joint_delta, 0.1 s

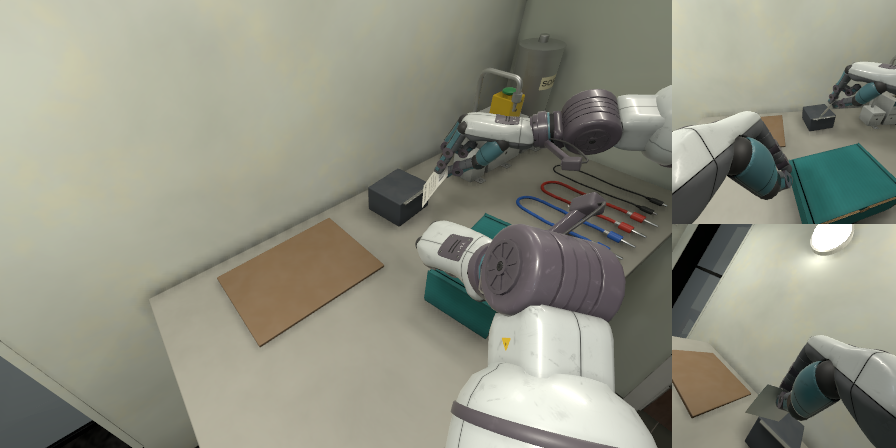R joints 102 33 -84 73 63 -16 21, 1005 -45 1049, 45 35 -82, 70 43 57, 0, tips 21 50 153, 25 65 155, 9 55 79. L joints 71 37 -38 108 40 -78 68, 805 119 1029, 12 -46 -88, -97 -25 0, 0, tips 20 -47 153, 26 -63 155, 9 -54 87. Torso joints 469. Base. Camera 581 455 1471, 66 -35 -67, -54 -84 -8

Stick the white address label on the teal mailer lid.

R513513474498775522242500t501511496i502486495m500500500 L499500500500499500500500t501496499i500497501m500500499 B500500500
